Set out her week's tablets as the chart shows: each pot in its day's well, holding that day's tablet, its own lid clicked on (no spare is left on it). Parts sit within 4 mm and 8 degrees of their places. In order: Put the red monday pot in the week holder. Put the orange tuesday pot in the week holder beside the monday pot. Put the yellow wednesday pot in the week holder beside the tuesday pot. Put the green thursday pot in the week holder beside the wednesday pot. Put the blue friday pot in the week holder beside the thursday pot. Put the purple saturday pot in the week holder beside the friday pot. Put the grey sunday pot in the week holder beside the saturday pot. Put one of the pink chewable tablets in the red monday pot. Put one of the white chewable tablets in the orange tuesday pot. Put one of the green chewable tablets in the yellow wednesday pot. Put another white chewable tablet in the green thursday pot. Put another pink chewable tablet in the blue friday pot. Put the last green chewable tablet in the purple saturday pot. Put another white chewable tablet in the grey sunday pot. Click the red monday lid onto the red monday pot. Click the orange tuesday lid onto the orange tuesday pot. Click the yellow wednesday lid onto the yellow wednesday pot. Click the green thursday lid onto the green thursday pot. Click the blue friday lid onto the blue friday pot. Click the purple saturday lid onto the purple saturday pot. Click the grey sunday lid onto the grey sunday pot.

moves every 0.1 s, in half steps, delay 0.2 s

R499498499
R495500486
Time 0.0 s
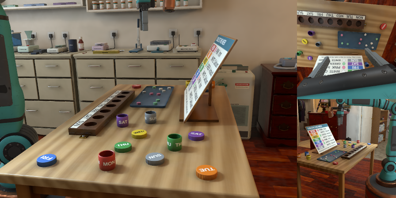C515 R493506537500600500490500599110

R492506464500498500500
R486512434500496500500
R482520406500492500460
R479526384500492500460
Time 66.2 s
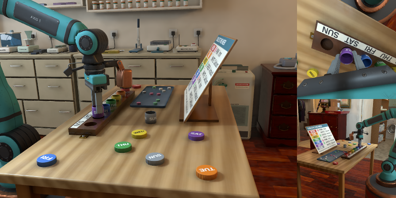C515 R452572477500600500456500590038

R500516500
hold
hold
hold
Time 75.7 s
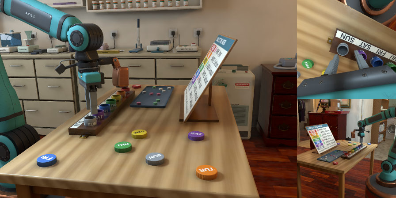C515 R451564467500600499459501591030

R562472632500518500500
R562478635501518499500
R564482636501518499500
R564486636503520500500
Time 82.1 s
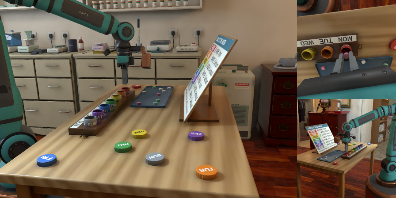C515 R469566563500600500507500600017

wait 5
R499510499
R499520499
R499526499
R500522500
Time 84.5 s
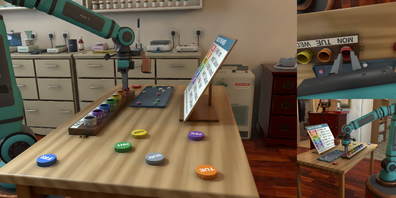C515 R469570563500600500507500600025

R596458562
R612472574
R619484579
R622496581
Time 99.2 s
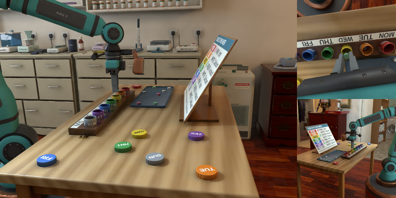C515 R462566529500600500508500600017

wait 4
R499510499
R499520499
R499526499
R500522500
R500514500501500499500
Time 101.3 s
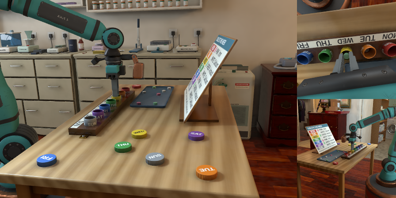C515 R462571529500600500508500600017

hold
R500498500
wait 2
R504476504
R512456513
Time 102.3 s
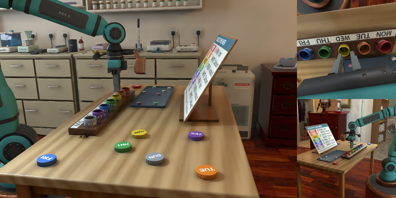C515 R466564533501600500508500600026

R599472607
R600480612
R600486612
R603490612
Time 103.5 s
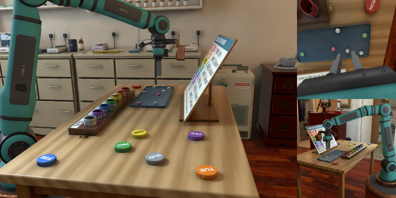C515 R513561585500600500508501600030

R541562546
R521554524
R508536509
R503520500
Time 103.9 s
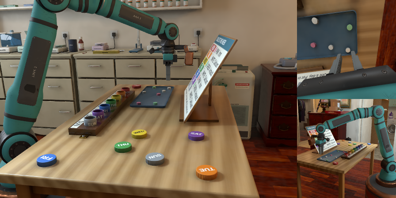C515 R522570594500600500507500600030

hold
hold
R499500499
hold
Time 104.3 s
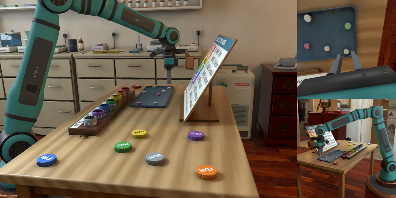C515 R522573595500600500508500600030

hold
R497518497
R497534497
R497542497
R499534499
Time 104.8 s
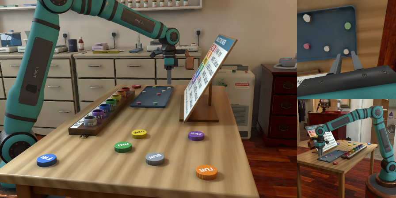C515 R522575595500600500508500600030

R499518499
hold
hold
hold
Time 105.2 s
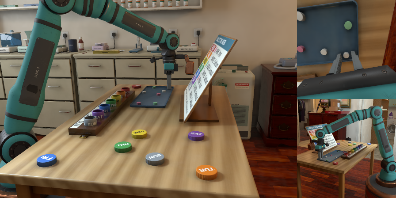C515 R522580595500600500508500600030

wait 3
R497496497
hold
hold
R499496499500500500495
hold
R499496499500500500495
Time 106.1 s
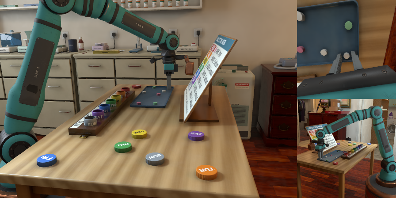C515 R522580595500600500508500600026

hold
R499498499500500500495
hold
R499498499500500500495
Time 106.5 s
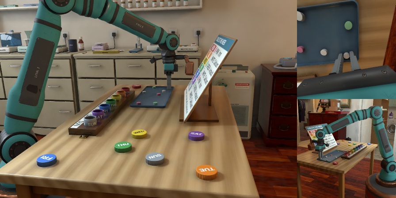C515 R522580595500600500508500600017

hold
R499498499500500500495
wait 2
R497474497
R496450496500498500500
R489416485501494499500
R479396473501490499500
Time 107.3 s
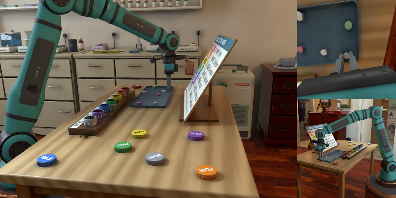C515 R522580595500600500508500600017

R459400448500480500500
R440414425500468500500
R424438404500460500500
R415456391500454500500
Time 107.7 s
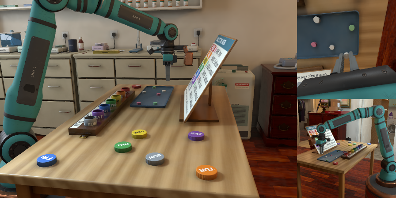C515 R519565590500600500501500600017

R410470385500452500500
R410476382499452501500
R408482383499452501500
R407486382499452501500
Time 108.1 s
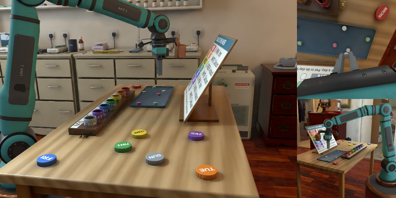C515 R506558574501600501476500597017

R407492382500450500500
R407496382500450500500
R408500383500450500500
R408506383497450500500
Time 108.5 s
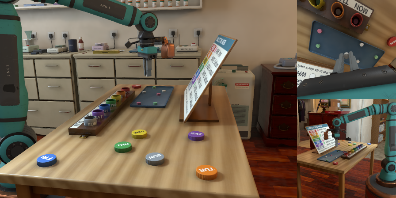C515 R492556555500600501452500587017

R408510383497452500500
R408514383497452500500
R408518383499452501500
R411524386499452501500
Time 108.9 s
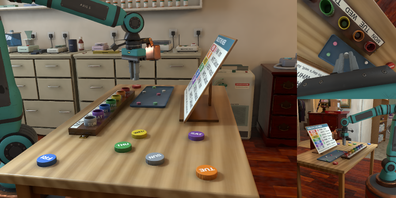C515 R478557537501600500430500571017

R416528395499456501500
R427530407500462500500
R446532431500472500500
R463530453499480501500
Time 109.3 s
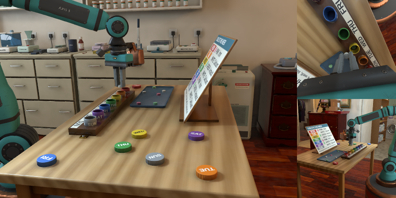C515 R464561519500600501414500551017

R480522475
hold
hold
hold
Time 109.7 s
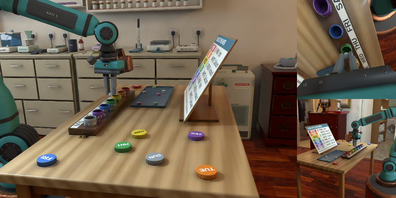C515 R459566512500600500409500541017

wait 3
R499500501
hold
hold
R499498501
hold
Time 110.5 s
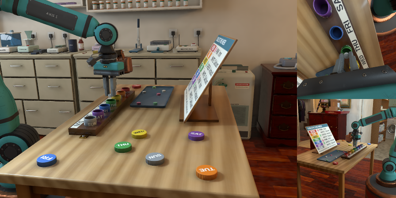C515 R459566512499600500409500541017

hold
R497510500
R497520500
R497526500
R500522500
R500512500500500497500
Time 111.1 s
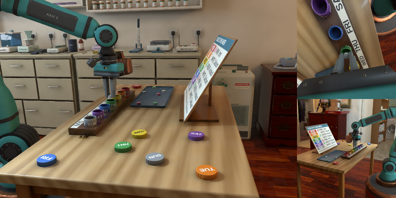C515 R458569512499600500409499541017

hold
hold
hold
hold
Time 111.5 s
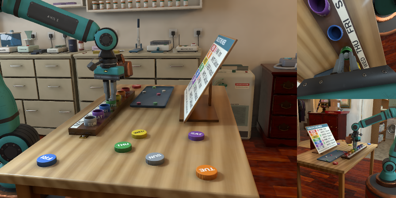C515 R459571512500600500409500541017

R497498500500500500510
R497498500500500500509
hold
hold
hold
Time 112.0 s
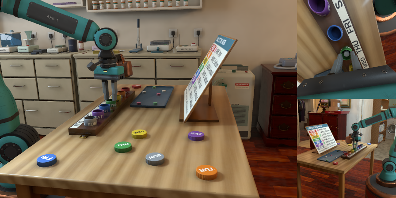C515 R458571512500600500409500541026

hold
R501480501
R507462505500498500500
R529448517500494500500
R554450533500490500505
R580464550500486500500
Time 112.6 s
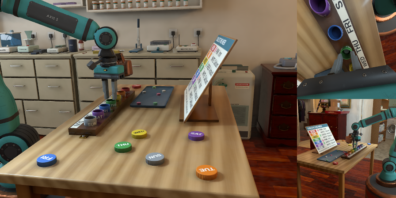C515 R459568512500600500409500541026

R596478562500482500500
R604494565500480500500
R603508566500480500500
R582532552500484500500
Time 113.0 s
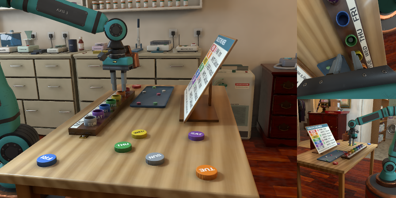C515 R471562519500600500406500534031

R559552539501488499500
R532558520
R514550509
R503534503
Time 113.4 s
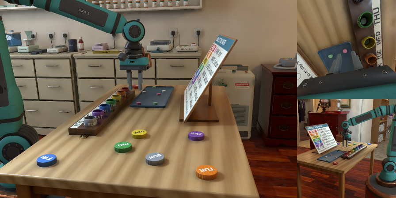C515 R484567528500600500403500525031

R500518500500500500500
hold
R499502499
hold
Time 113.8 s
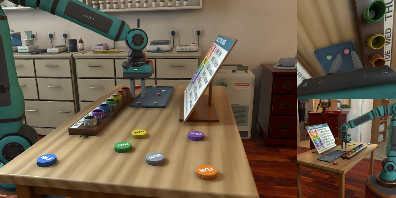C515 R485573529500600500403500525031

hold
hold
R497520500
R497538500
R497544500
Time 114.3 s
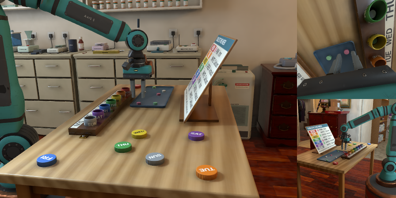C515 R485574528500600500403500525031

R500534500
R500518500
hold
hold
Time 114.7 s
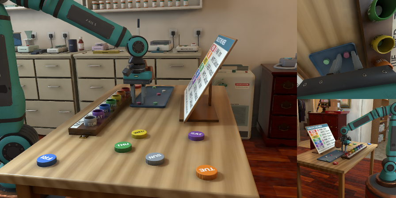C515 R485580528500600500403500525031

hold
R497498500
hold
R497498500500500500495
hold
R499498499500500500495
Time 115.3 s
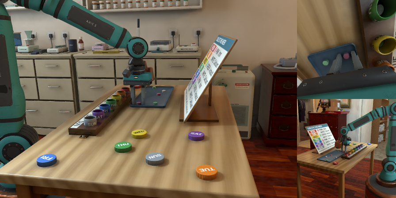C515 R485580528500600500403500525031

hold
R499498499500500500495
hold
R499498501500500500495
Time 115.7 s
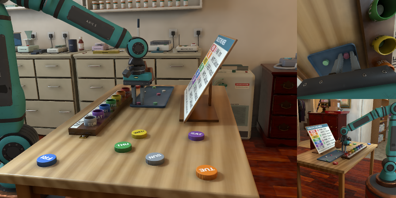C515 R485580528500600500403500525018

hold
R500498500500500500495
R499498499
hold
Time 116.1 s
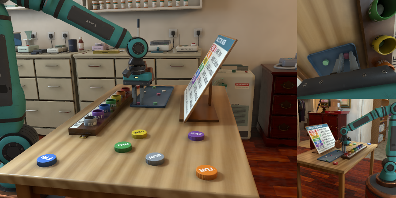C515 R485580528500600500403500525017

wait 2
R497474500
R496450498
R492414494
R485396484
R464402460
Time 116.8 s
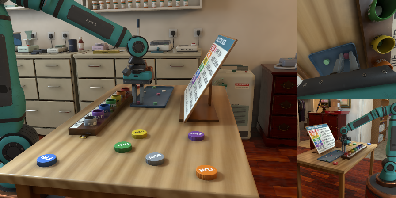C515 R485577528500600500403500525017

R438424432
R416452409
R405472397
R402490391
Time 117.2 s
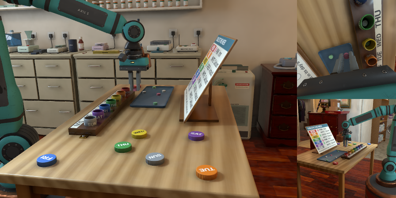C515 R479563522500600500403500524017

R402504391
R408514397
R417522411
R440528436
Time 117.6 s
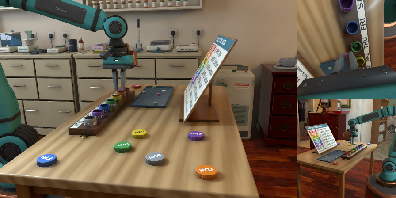C515 R465561505500600501403500525017

R460532458
R481524479
hold
hold
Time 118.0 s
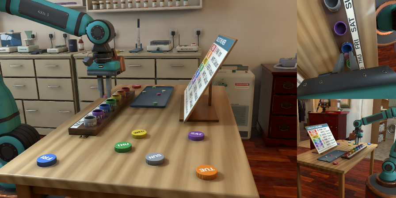C515 R455565495500600500403500525017

R497500500
hold
hold
hold
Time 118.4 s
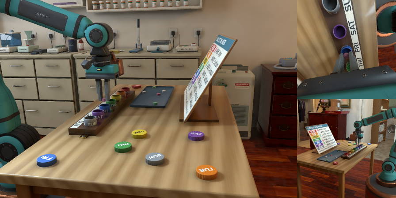C515 R455566494500600500403500525017

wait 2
R499510499
R499520499
R500526500
R499522501
R499514501
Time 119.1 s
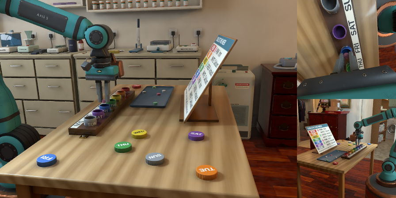C515 R455568494500600500403500525017

hold
hold
hold
hold
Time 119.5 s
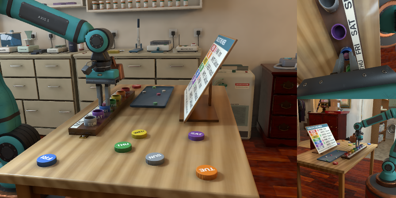C515 R455571494500600500403500525017

R497498500501500499510
R497498500501500499508
hold
R499498499500500500500
hold
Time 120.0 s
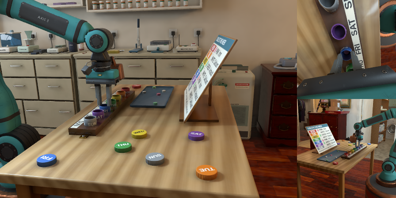C515 R455571494500600500403500525025

hold
R503478503
R510458508
R533444524
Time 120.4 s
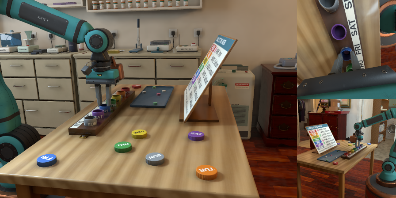C515 R455571494500600500403500525025

R559444541500500500506
R585456558
R601470568
R609480574
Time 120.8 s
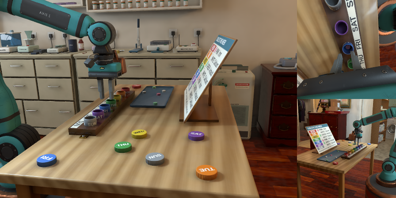C515 R460563498500600500403500525031

R612490577
R613496578
R613504578
R615512577
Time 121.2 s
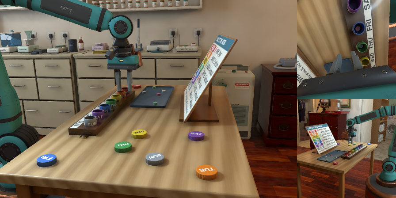C515 R478560509500600500403500525031

R609522574
R593540562
R568556546
R541560528
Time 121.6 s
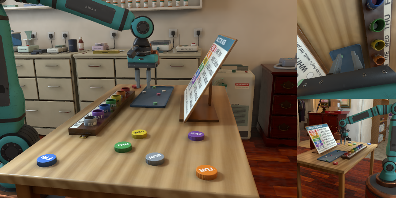C515 R495562521499600500403499525031

R521552514
R505536506
R501520501
R497508500
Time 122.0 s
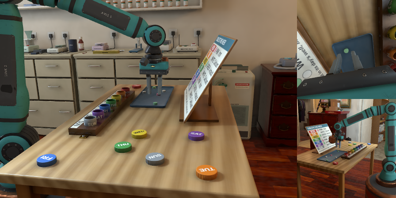C515 R503571526500600500403500525031

hold
hold
hold
R499518499
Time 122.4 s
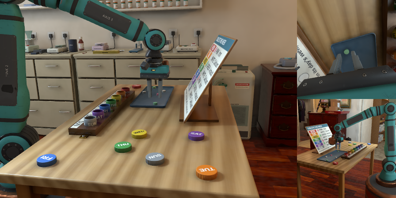C515 R503573526500600500403500525031

R499536499
R499544499
R499536499
R497520500
